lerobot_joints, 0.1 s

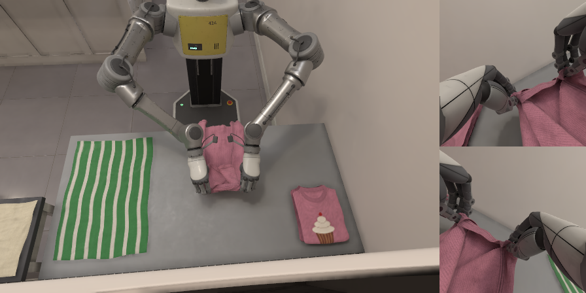R joints 96 37 -114 89 22 -45 124, 818 -20 901, 37 16 -92, 93 1 37, 0, tips 18 48 132, 23 63 137, 6 59 135, -11 53 131. L joints 102 44 -112 82 -140 33 -75, 817 124 901, 37 -15 -92, -93 0 -38, 0, tips 19 -50 131, 23 -65 136, 6 -61 135, -11 -56 131. Torso joints 626. Base. Camera 1099 -16 1844, -44 6 -89, 7 100 3
{"right_j1.pos": 95.5, "right_j2.pos": 37.1, "right_j3.pos": -113.6, "right_j4.pos": 88.8, "right_j5.pos": 22.1, "right_j6.pos": -44.7, "right_j7.pos": 123.6, "right_grip.pos": 0, "right_thumb_x.pos": 18.3, "right_thumb_y.pos": 48.1, "right_thumb_z.pos": 132.5, "right_index_x.pos": 22.8, "right_index_y.pos": 62.9, "right_index_z.pos": 136.6, "right_middle_x.pos": 6.4, "right_middle_y.pos": 58.9, "right_middle_z.pos": 135.4, "right_ring_x.pos": -11.0, "right_ring_y.pos": 52.5, "right_ring_z.pos": 131.0, "left_j1.pos": 102.3, "left_j2.pos": 44.4, "left_j3.pos": -112.4, "left_j4.pos": 81.6, "left_j5.pos": -140.4, "left_j6.pos": 33.3, "left_j7.pos": -75.5, "left_grip.pos": 0, "left_thumb_x.pos": 18.7, "left_thumb_y.pos": -50.0, "left_thumb_z.pos": 131.1, "left_index_x.pos": 23.3, "left_index_y.pos": -65.2, "left_index_z.pos": 136.1, "left_middle_x.pos": 5.6, "left_middle_y.pos": -61.2, "left_middle_z.pos": 135.5, "left_ring_x.pos": -11.3, "left_ring_y.pos": -56.2, "left_ring_z.pos": 131.2, "t1.pos": 626.3, "forward.pos": 0.0, "left.pos": 0.0, "turn_left.pos": 0.0}

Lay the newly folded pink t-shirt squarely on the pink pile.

{"right_j1.pos": 93.9, "right_j2.pos": 34.9, "right_j3.pos": -113.9, "right_j4.pos": 83.4, "right_j5.pos": 23.3, "right_j6.pos": -41.3, "right_j7.pos": 122.5, "right_grip.pos": 0, "right_thumb_x.pos": 21.3, "right_thumb_y.pos": 76.3, "right_thumb_z.pos": 117.2, "right_index_x.pos": 21.1, "right_index_y.pos": 38.1, "right_index_z.pos": 125.5, "right_middle_x.pos": 5.6, "right_middle_y.pos": 48.8, "right_middle_z.pos": 130.0, "right_ring_x.pos": -11.0, "right_ring_y.pos": 52.5, "right_ring_z.pos": 131.0, "left_j1.pos": 100.9, "left_j2.pos": 41.7, "left_j3.pos": -114.0, "left_j4.pos": 75.4, "left_j5.pos": -136.9, "left_j6.pos": 29.2, "left_j7.pos": -78.2, "left_grip.pos": 0, "left_thumb_x.pos": 20.7, "left_thumb_y.pos": -73.7, "left_thumb_z.pos": 118.9, "left_index_x.pos": 21.4, "left_index_y.pos": -42.4, "left_index_z.pos": 126.7, "left_middle_x.pos": 6.1, "left_middle_y.pos": -51.6, "left_middle_z.pos": 130.4, "left_ring_x.pos": -11.3, "left_ring_y.pos": -56.9, "left_ring_z.pos": 131.2, "t1.pos": 626.1, "forward.pos": -0.2, "left.pos": 0.0, "turn_left.pos": 0.0}
